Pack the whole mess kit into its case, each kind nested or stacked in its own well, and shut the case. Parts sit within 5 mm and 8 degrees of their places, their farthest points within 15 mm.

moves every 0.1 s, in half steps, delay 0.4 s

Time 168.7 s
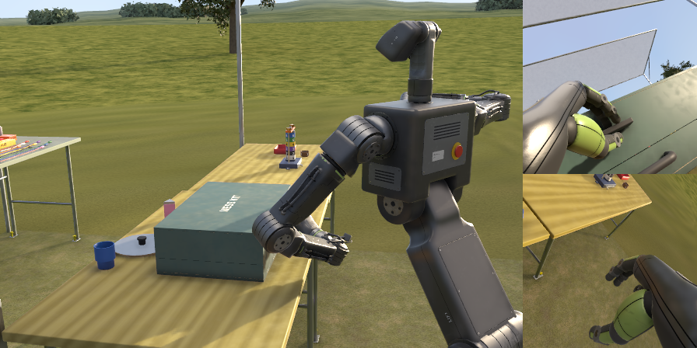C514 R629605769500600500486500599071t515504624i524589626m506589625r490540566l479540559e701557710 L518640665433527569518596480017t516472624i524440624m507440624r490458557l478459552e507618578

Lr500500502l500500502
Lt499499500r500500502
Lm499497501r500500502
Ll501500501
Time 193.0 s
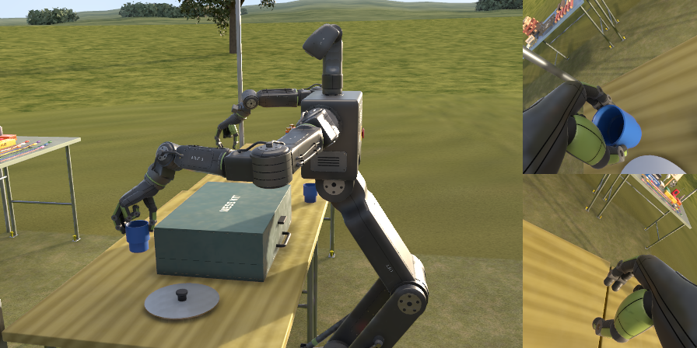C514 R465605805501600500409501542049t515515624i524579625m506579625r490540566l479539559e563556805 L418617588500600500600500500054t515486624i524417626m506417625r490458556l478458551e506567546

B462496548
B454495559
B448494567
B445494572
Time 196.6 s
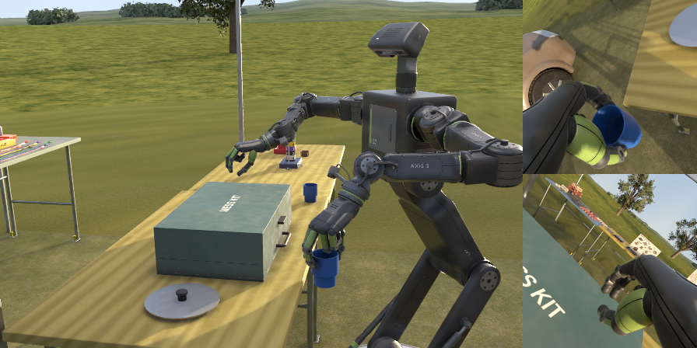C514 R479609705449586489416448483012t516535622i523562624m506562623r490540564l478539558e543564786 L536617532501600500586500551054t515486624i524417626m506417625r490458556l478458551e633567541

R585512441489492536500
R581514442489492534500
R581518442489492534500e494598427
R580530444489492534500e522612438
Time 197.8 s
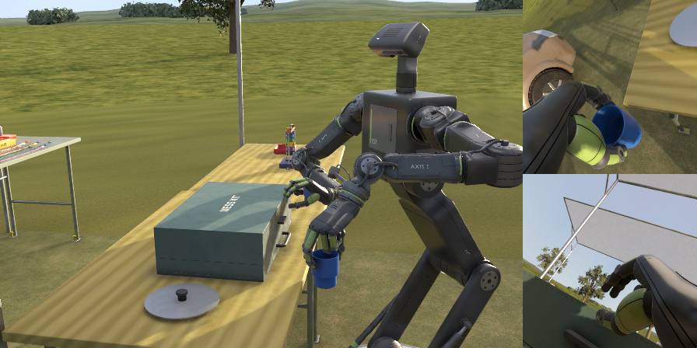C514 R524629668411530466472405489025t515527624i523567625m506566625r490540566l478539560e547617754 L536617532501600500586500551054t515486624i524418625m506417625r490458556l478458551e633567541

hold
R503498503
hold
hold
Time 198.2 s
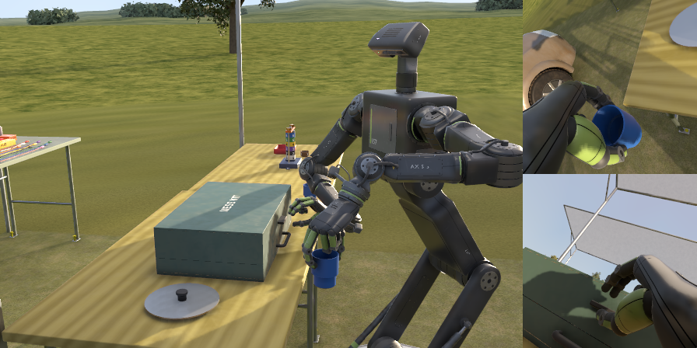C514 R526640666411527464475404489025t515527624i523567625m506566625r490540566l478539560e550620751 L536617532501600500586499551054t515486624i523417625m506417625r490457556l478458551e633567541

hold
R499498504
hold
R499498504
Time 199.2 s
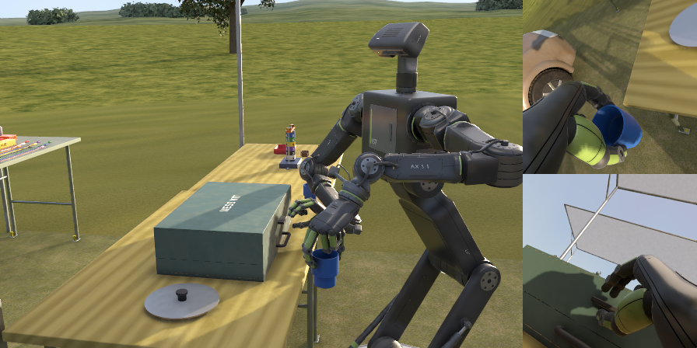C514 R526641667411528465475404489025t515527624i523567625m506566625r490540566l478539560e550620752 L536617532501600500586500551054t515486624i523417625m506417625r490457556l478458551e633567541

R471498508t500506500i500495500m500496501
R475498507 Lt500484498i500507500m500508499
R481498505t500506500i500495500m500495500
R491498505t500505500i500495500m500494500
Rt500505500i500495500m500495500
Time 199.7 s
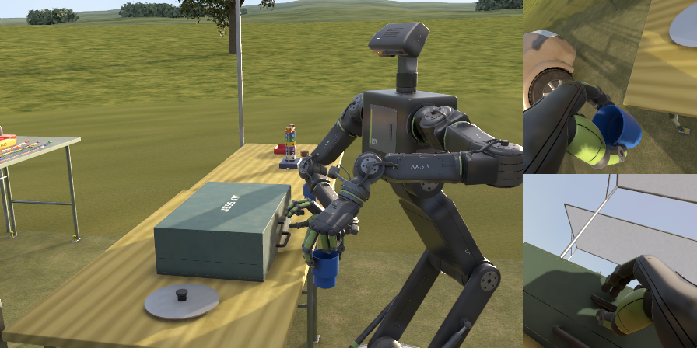C514 R521641668411527465475404489025t515527624i523567625m506566625r490540566l478539560e548618753 L536617532501600500586500551054t515486624i523417625m506417625r490457556l478458551e633567541

Rt500505500i500494500m500495500
Rt500500499i500494500m500497500
Rt501506498i500497499m500498499
R499500502t502517494i499493497m500494497r500500498l501500498
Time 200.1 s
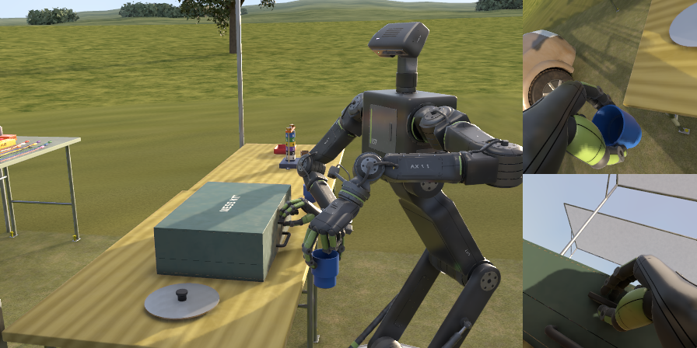C514 R518641668411528464475404489009t515535625i523559626m506558625r490540566l478539560e548617754 L536617532501600500586500551054t515486624i524417626m506416625r490457556l478458551e633567541

Rt503527489i498489494m499489494r500500497
Rt503529487i497487494m499487493r500500497l501501497
Rt502524489i497489495m499489494r500500497 Lt502484498
Rt502521491i497490496m499490495r500500497l501500497
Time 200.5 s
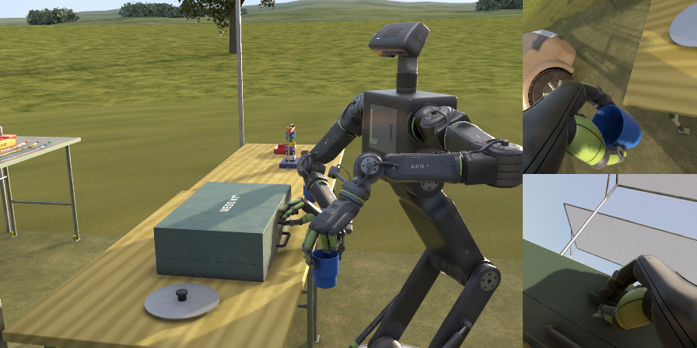C514 R518641668411527464475404489006t515535624i524556626m506557625r490540566l478539560e548617754 L536617532501600500586500551054t515486624i524417626m506416625r490457556l478458551e633567541

Rt502519493i498491497m499491496r500500497l500500498
Rr500500497l500500498
Rt502522491i498490496m499490495r500501497l500500498
Rt502519492i498491496m499491496l500501498
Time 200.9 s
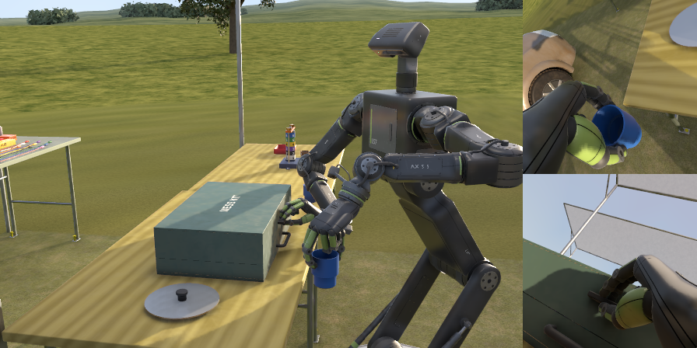C514 R518641668411527465475404489004t515537624i523556625m506556625r490540561l479540556e548618753 L536617532501600500586500551054t515486624i524417626m506416625r490457556l478458551e633567541

Rt502519493r500501498l500501498
Rt502522491i499489496m500490495
R499496504t503525490i498488496m500489495r500501499l500501499
R497484505496502499500t502523491i498489496m499490495l500501499e492494500
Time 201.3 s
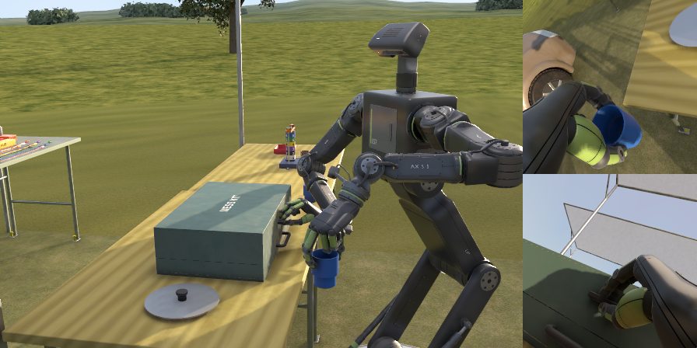C514 R518641668411527464475404489004t515537624i523556625m506556625r490541557l478541552e548618753 L536617532501600500586500551054t515486624i524417626m506416625r490457556l478458551e633567541

R495466504493502498500t502521492i498490496m499491496r499501499
R487436506489502497500t502525490m499491496r499501499
R479416508484502496500t503528488i498490496m499490495
R472402510482502495500t503529487e476466517
R463398510482504495500i498489495e471462516
R456398512483504492500m500489494e473462516
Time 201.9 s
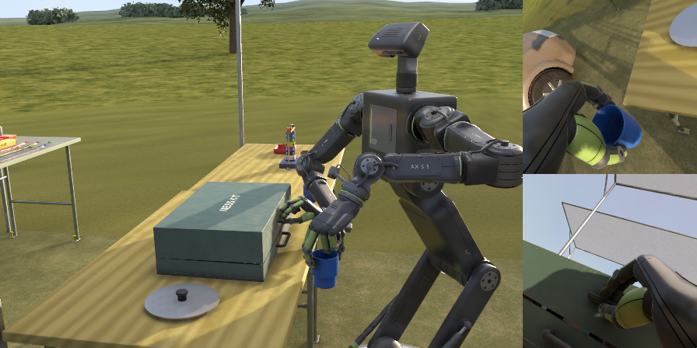C514 R517637668411528464473404492004t515536625i523555625m506555624r490542556l478542551e546616755 L536617532501600500586499551054t515486624i524417626m506416625r490457556l478458551e633567541

R452402513484504488500e473462516
R444402514486506485500e473460514
R440406515486506485500t502526488e472456512
R434410516486504481500e472450512
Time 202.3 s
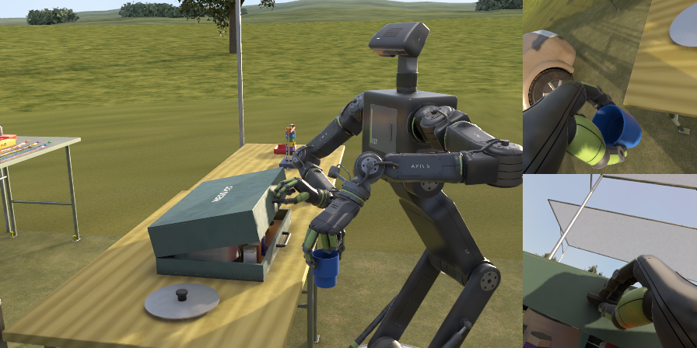C514 R511618670412528463469405504003t515538624i524555625m505555625r490543556l478542551e541608759 L536617532501600500586500551054t515486624i524417626m506416625r490457556l478458551e633567541

R428414516488504478500e473448514
R426420517489504476500t502524489i496486494m499486492e473444514
R422426518491504474500
R416430519491504474500
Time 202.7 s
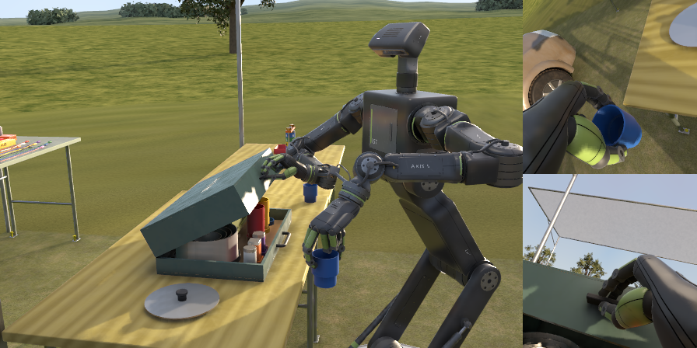C514 R500599672414535462458410514002t516539623i524556625m507556625r490543556l478542551e535599762 L536617532501600500586500551054t515486624i524417626m506416625r490457556l478458551e633567541

R414436520491504475500
R410442521491504475500e483448507
R408448519491504475500t501520492i498487495m496487493e484452500
R406454520491504475500t501515495i499489496m496489495e484458496
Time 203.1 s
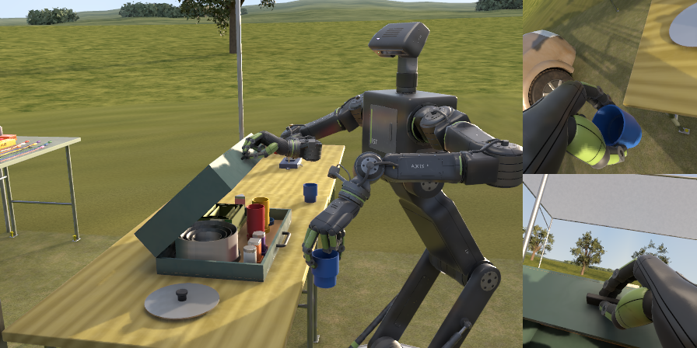C514 R485584675421548462442421522002t516539623i523557625m509557625r490543556l478542551e531587765 L536617532501600500586500551054t515486624i524417626m506416625r490457556l478458551e633567541

R404460521492504473500m496489494
R404468521492504473500
R402474521493504475500
R403482523493504475500t502517493i497488495m500488493
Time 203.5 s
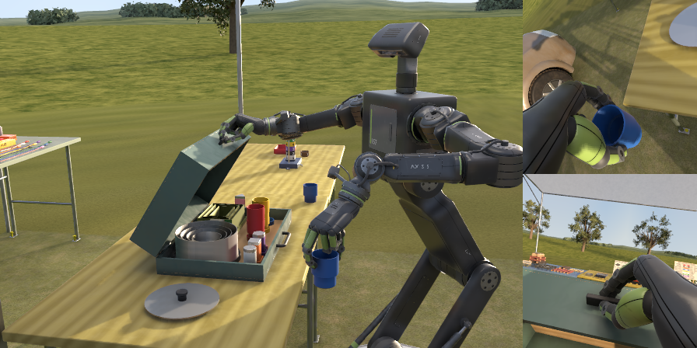C514 R465572679430560460429436529003t515540623i523557626m508557626r490543556l478542551e527577765 L536617532501600500586500551054t515486624i524417626m506416625r490457556l478458551e633567541

R400488522493504475500e477472463
R400496522493506475500t503519492i497487494m500486492e474468453
R400500522495506474500t504521491i497485493m499485491
R408506519495504476500t504522491m498484491
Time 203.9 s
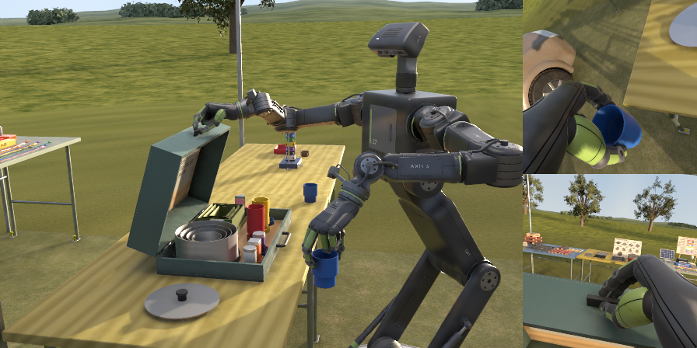C514 R445566684442570458418453534003t514539623i524557626m505557626r490543556l478542551e523571760 L536617532501600500586500551054t515486624i524417626m506416625r490457556l478458551e633567541

R420508518497504480500
R440508515498504484500i497484494
R460508511499504488500
R471506508500504492500
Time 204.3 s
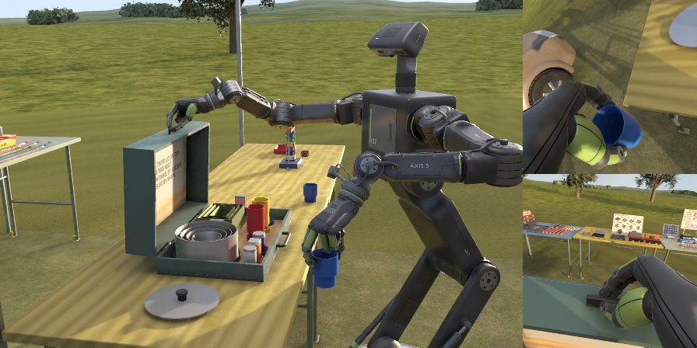C514 R424567688456578456412472538003t515540623i524557625m507558626r490543556l478542551e517564748 L536617532501600500586500551054t515486624i524417626m506416625r490457556l478458551e633567541

R477506508501502496500t505516493i497491496m502486492 Lt502484498i499508499m499509498
R490504507501502498500t502505498i499499499m501495497
Rt500499500i500504501m500501500
Rt501497500i501506501m499503500
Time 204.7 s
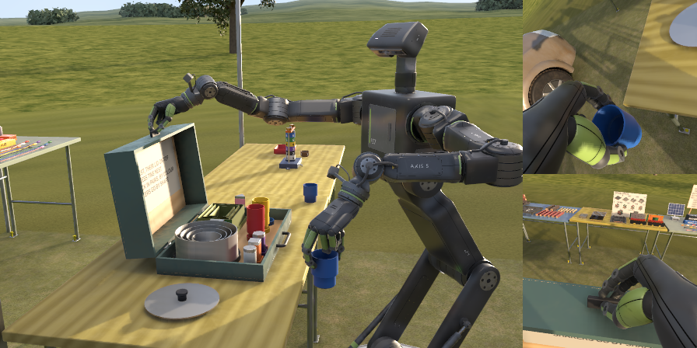C514 R411569691465582454410484540000t513541623i525553624m503558626r490543556l478542551e514559737 L536617532501600500586499551054t515486624i524417626m506416625r490457556l478458551e634566541

Rt501495500i501507501m499505500 Li499507500m500507499
Rt502487501i500514501m500510499r500500503l501498502
Ri499511500m502507499r500499504l501497503
Rt501493501i499506500m503504499r500498507l501498505
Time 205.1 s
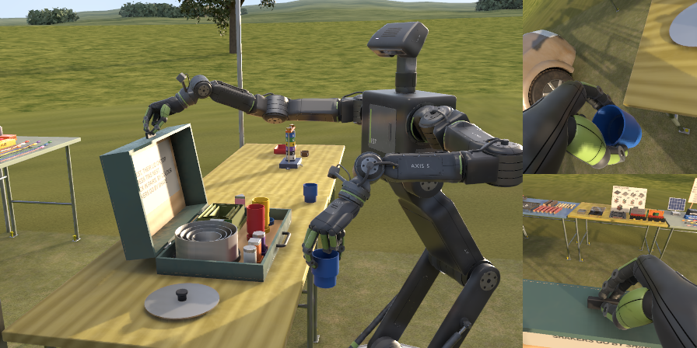C514 R409569691466582454410485541004t512539623i524555624m503560627r490543556l478542551e514558735 L536617532501600500586500551054t516487624i524418625m506417625r490457556l478458551e634567541

Rr500499504
Rt500498500i500499500m501500500r500501503l500500503
Rt501498500r500500502
Rt501498500r500500502l500500502 Lt500483498m500508499
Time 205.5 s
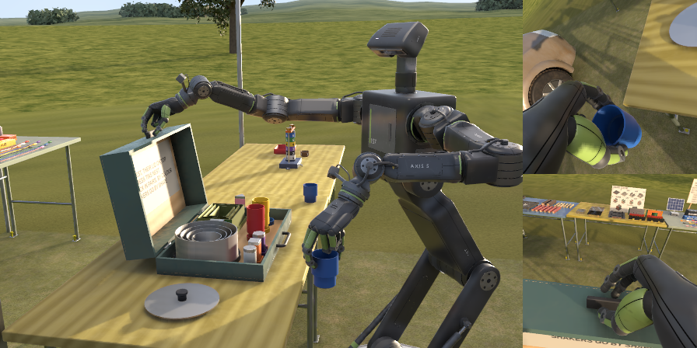C514 R409570691466583455410485541026t514528624i524568625m504568625r490542559l479539554e514558735 L536617532501600500586499551054t516486624i524417626m506417625r490457556l478458551e634567541

hold
Rt500498500r500500501l501500502
R502496501r500499501
R501490502 Lt500484498
R499480502t499500500r500499501
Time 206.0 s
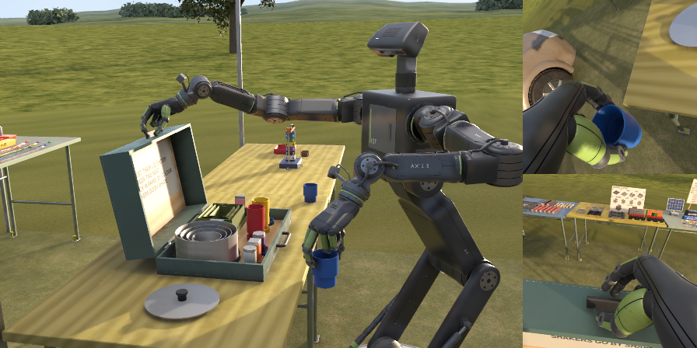C514 R409570691466583455410485541028t516525624i524568625m506569625r490541564l478539558e514558735 L536617532501600500586500551054t516486624i524417626m506417625r490457556l478458551e634567541

R499468504t500501500
R499462502 Lt500485498
R499466502t500501500
R499472504
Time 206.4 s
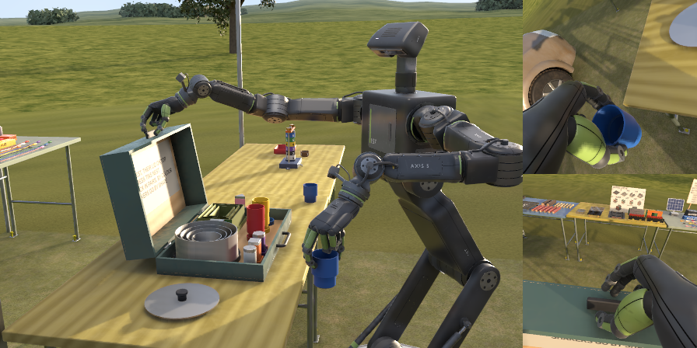C514 R409568691466583455410485541029t515524624i524568625m506569625r490540566l479539560e514557733 L536617532501600500586500551054t516486624i524417626m506417625r490457556l478458551e634567541

R504474505
R511468511502498499500
R531474529507494496500
R553486550512488492500
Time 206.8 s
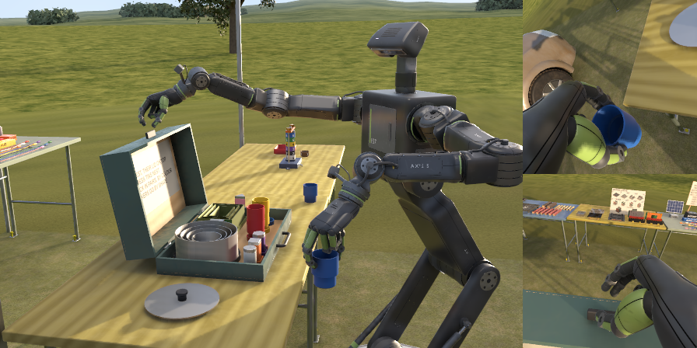C514 R408561691466583455410485541028t515525624i524568625m506569625r490540566l479539560e514552730 L536617532501600500586500551054t515486624i524417626m506417625r490457556l478458551e634567541

R570504566518484489500e515514589
R579514574520482488500
R581518573520482488500
R582520571522480488500
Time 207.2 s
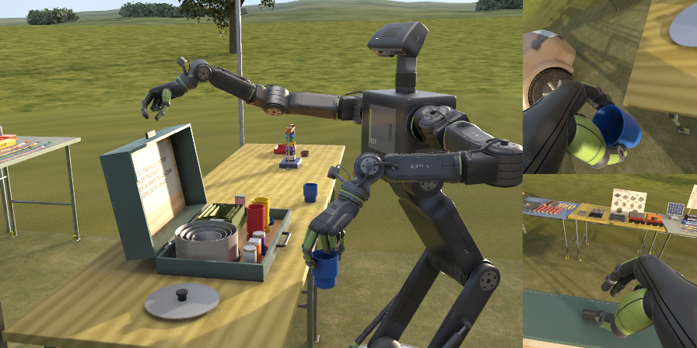C514 R414557696470586458408486536028t515525624i524568625m506569625r490540566l479539560e515552737 L536617532501600500586499551054t515486624i524417626m506417625r490457556l478458551e634566541

R582520571522480488500
R583520572522480488500
R583524572522480490500
R581528569523482492500 Lt499486498i500507499m501508499
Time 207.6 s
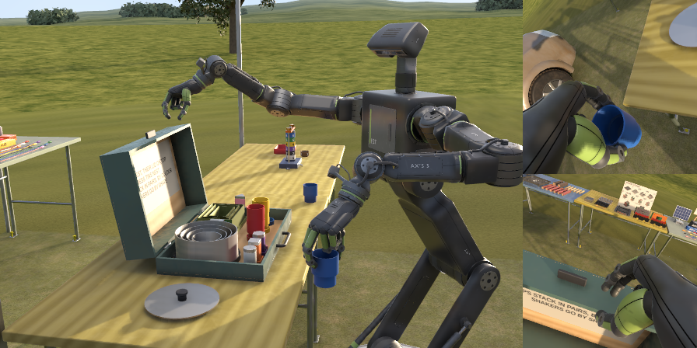C514 R431560712482593468403489522028t515525624i524568625m506569625r490540566l479539560e521556757 L536617532501600500586500551054t515486624i524417626m506417625r490457556l478458551e634567541

R579538567523482492500
R574550563520482490500e555508564
R566564556519484493500
R558578550517488493500 Lt501487499i499506500m500507499
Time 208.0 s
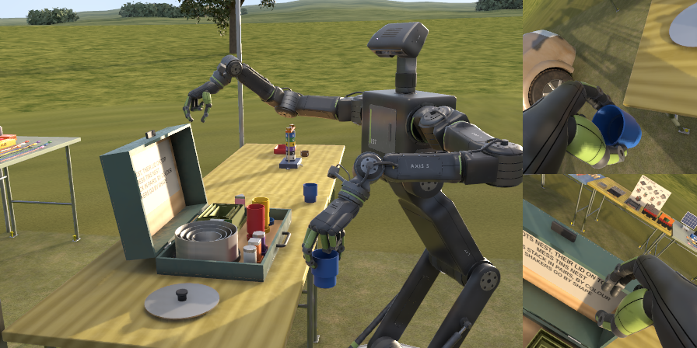C514 R448566727492598482400493507028t515525624i524568625m506569625r490540566l479539560e530559773 L536617532501600500586500551054t515486624i524417626m506416625r490457556l478458551e634567541

R546590539513490494500
R535596528509492495500 Li499505500
R524594518506494498500 Li499506500
R516586512 Lt502486498
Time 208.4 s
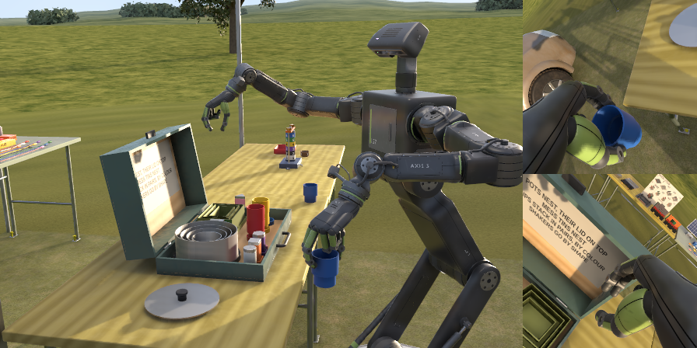C514 R463579739498600496400498495028t515525624i524568625m506569625r490540566l479539560e543561786 L536617532501600500586500551054t514486624i524418625m507416625r490457556l478458551e633567541

R508564506 Lt502485498m499508499
R502540501500500500500 Li499507499
R502518499 Lt501484498
R502504501
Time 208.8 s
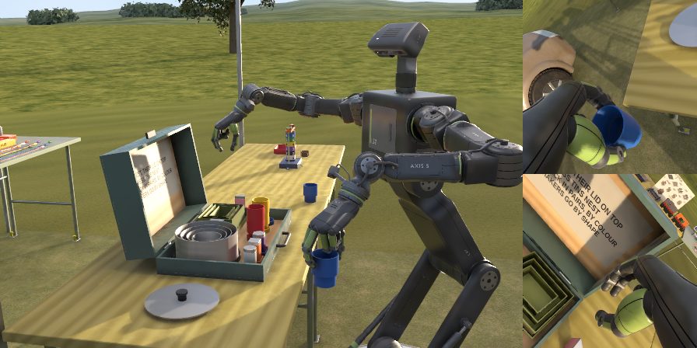C514 R468599744500600501400500491028t515525624i524568625m506569625r490540566l479539560e552564792 L536617532501600500586500551054t514486624i524417626m507416625r490457556l478458551e633567541

R502498501
Lt501486498
hold
hold
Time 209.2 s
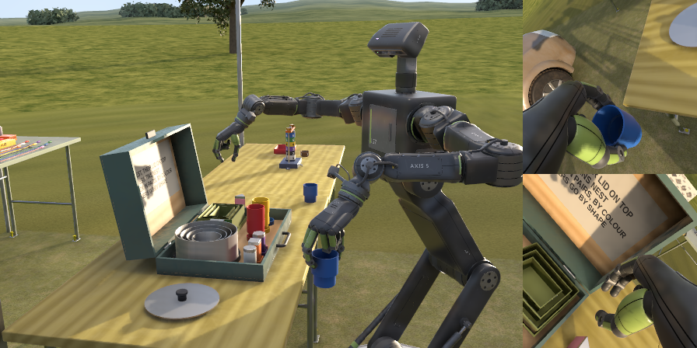C514 R468605744500600501400500491028t515525624i524568625m506569625r490540566l479539560e553564793 L536617532501600500586500551054t515486624i524417625m506416626r490457556l478458551e633567541

R502496499
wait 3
B500501497
B500503487
B500507472
B500510457
B500513445
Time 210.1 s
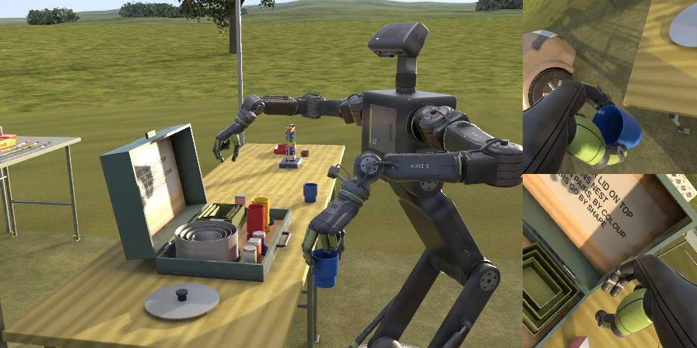C514 R468605744500600501400500491028t515525624i524568625m506569625r490540566l479539560e553564793 L536617532501600500586500551054t515486624i524417625m506417626r490457556l478458551e633567541

B501516436
B501518430
B501518427
B501517427
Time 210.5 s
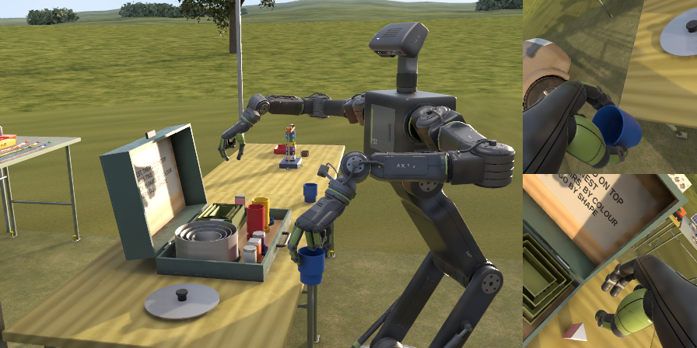C514 R476605755500600501400500500028t515525624i524568625m506569625r490540566l479539560e568564796 L524617538501600499591500542054t515486624i524417625m506417626r490457556l478458551e618567536

B501516431
B500515437
B500513447
B500510459
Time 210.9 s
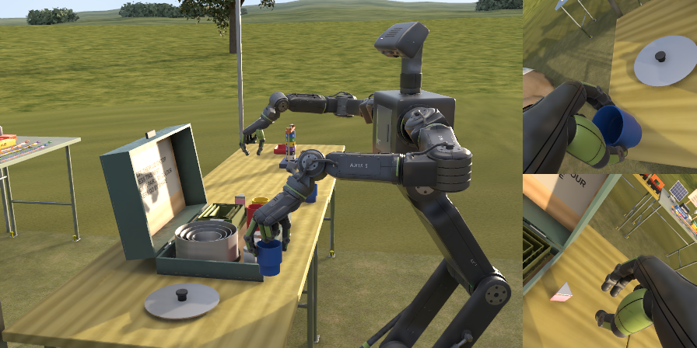C514 R498605776500600501402500522028t515525624i524568625m506569625r490540566l479539560e597564796 L498617553501600500597499522054t515486624i524417625m506417626r490457556l478458551e590567532

B500507472
B500503487
hold
hold
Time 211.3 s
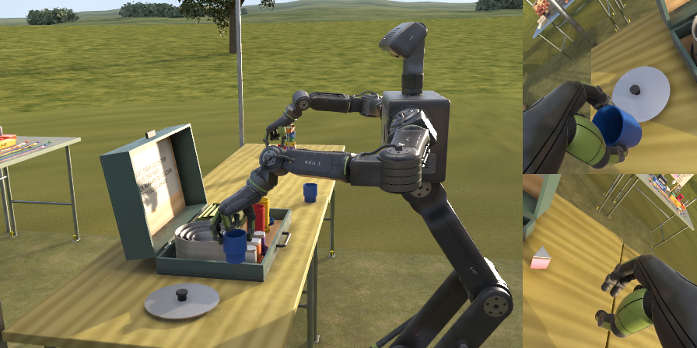C514 R519605789500600501408500538028t515525624i524568625m506569625r490540566l479539560e619564793 L480617571501600499600499505054t515486624i524417625m506417626r490457556l478458551e569567533

L504496515500502500500 B500500499
L509496531500506500500
L511494555500512500500
L514492573500514500500
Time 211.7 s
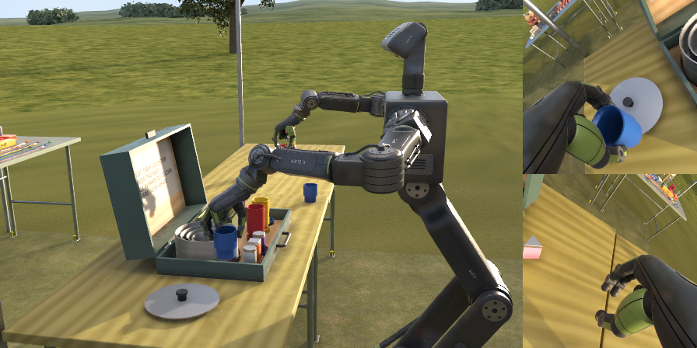C514 R524605792500600501409500542028t515525624i524568625m506569625r490540566l479539560e621564792 L477617574501600499600499501054t515486624i524417625m506417626r490457556l478458551e566567534

L518490593500518500500
L520488602501520502500
L521488606500520500500
L521490606500520500500
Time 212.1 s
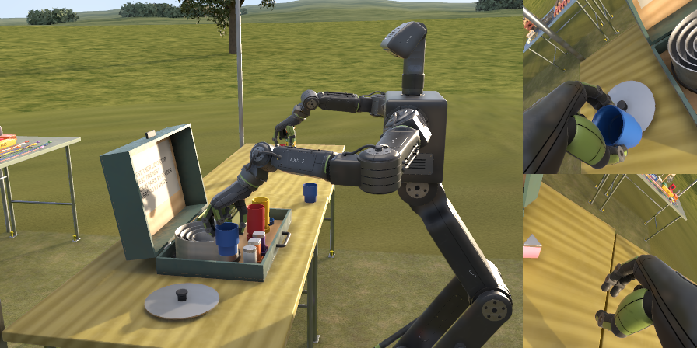C514 R524605792500600501409500542028t515525624i524568625m506569625r490540566l479539560e622564792 L478617583501600499600499495054t515486624i524417625m506417626r490457556l478458551e562569536

L521492606500522500500
L521490606500522500500e445516549
L521490604500520500500
L521490604501520502500
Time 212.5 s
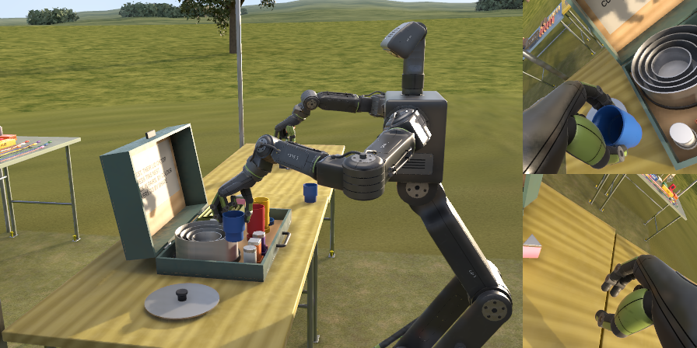C514 R524605792500600501409500542028t515525624i524568625m506569625r490540566l479539560e622564792 L482615605500600499598499481054t515486624i524417625m506417626r490457556l478458551e553574543

L521490606500522500500
L521490604500522500500
L519490605501520502500
R501498498t500493500i500507500m501506500 L520490602501520502500
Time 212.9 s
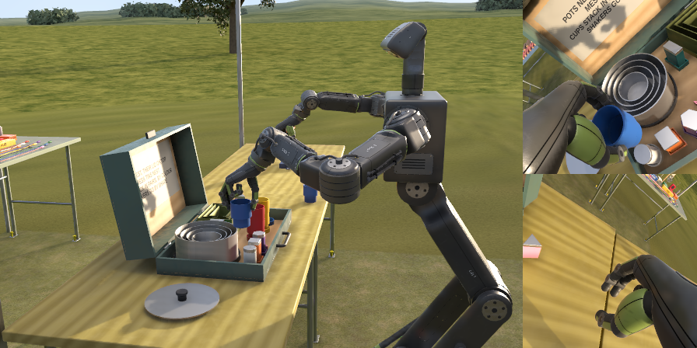C514 R524605792500600501409500542028t515525624i524568625m506569625r490540566l479539560e622564792 L486613628500600498594499466054t515486624i524417625m506417626r490457556l478458551e541578554

R491502490500496500500t500487500i500513500m501512500 L521490604500520500500
R478508481500490500500 L521490604500520500500e462498587
R460518470500484500500 L520490602501520502500e468494586
R446526461500478500500m500502500 L520490602501520502500e474496586
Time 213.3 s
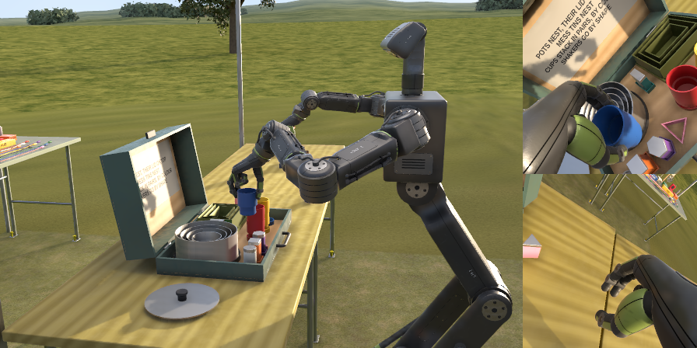C514 R524605792500600501409500542028t515525624i524568625m506569625r490540566l479539560e622564792 L490612651499600498588500452054t515486624i524417625m506417626r490457556l478458551e531582570

R432532450500472500500 L521490604502522499500e479494589
R425534446500468500500 L520488602502522499500
R419536442501468502500 L520488602501520502500
R422536443501468502500 L522492602501520502500
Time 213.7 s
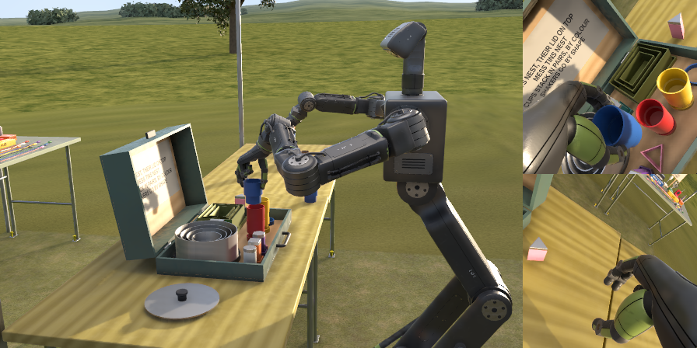C514 R518608788501600500406500534053t515513624i524581625m507580625r490540566l479539560e614568791 L494610674498600497579500439054t515486624i524417625m506417626r490457556l478458551e524581589

R422536443501468502500 L520494602502520501500
R422536443500468500500 L520502602502520501500
R425544446500468500500 L518530588501518502500
R432552450501472502500 L515560570500514500500
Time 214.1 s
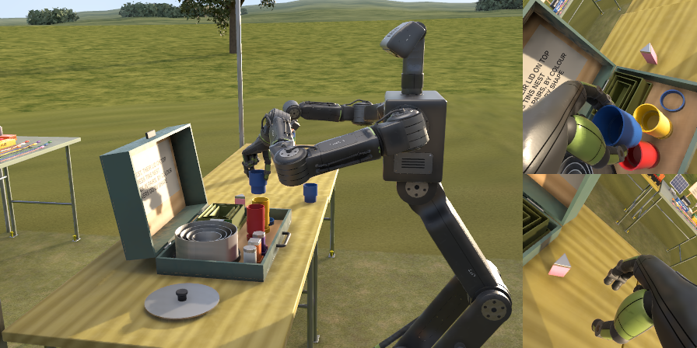C514 R501617777501600500401501511053t515512624i524581625m507581625r490540566l479539560e598574787 L498609697498600497569499427054t515486624i524417625m506417626r490457556l478458551e522579608

R454562463501480502500 L510584543502508499500
R475566478501488502500 L507596517502504501500e516542514
R491554490 L505596503
R501534496 L501582498
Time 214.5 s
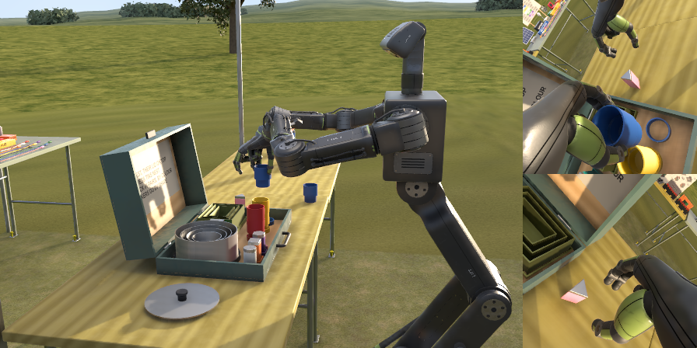C514 R484626766501600499401501487053t515512624i524581625m507581625r490540566l479539560e580580777 L501613718497600497558499418054t515486624i524417625m506417626r490457556l478458551e525581625

R502516499 L503562497
R502504499 L501540496
L501518498
L501506498
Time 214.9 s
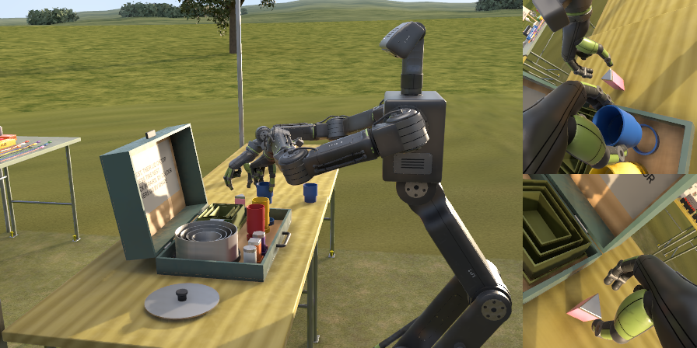C514 R478639762501600500402501479053t515512624i524581625m507581625r490540566l479539560e577585772 L502633722497600498555500417054t515486624i524417625m506417626r490457556l478458551e528590627

hold
Lt500487498i499506500m501507498
hold
L501496496
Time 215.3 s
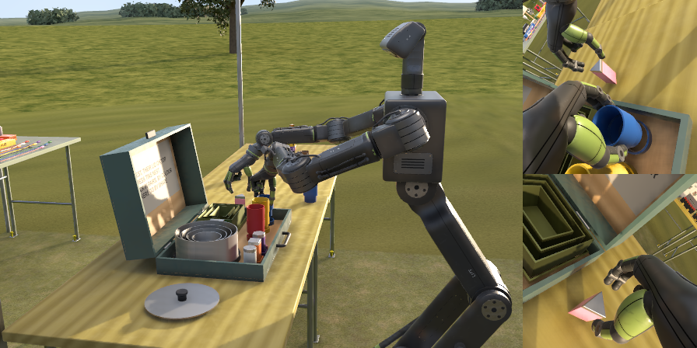C514 R478641762500600500402500480053t515512624i524581625m507581625r490540566l479539560e577586772 L502641722497600498555500417054t515486624i524417625m506417626r490457556l478458551e530593627

R503496495 Lt500484498i499507500m500508499
Lt501483498
hold
Lm500509499
